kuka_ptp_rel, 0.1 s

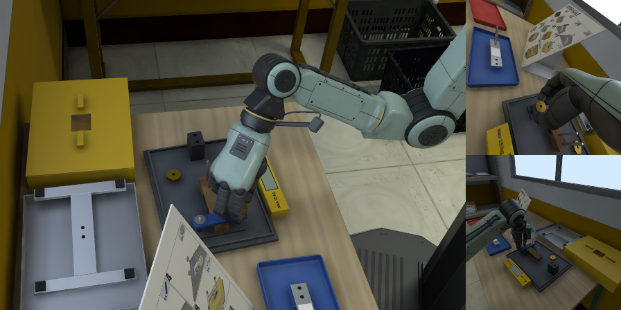R joints -19 8 109 28 -92 -44, 497 256 76, -1 0 -100, 35 94 0, 28, tips 21 32 148, 31 79 149, 8 79 149, -13 51 67. Torso joints 668. Base. Camera 444 925 951, 8 -67 -74, -98 -20 8

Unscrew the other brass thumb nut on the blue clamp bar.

PTP_REL {A1 -1.81, A2 -1.56, A3 1.90, A4 -4.99, A5 2.60, A6 7.99}
GRIP(30.7)
SET_middle({middle_x 0.0, middle_y 1.3, middle_z 0.0})
SET_ring({ring_x 0.0, ring_y -0.7, ring_z 3.1})
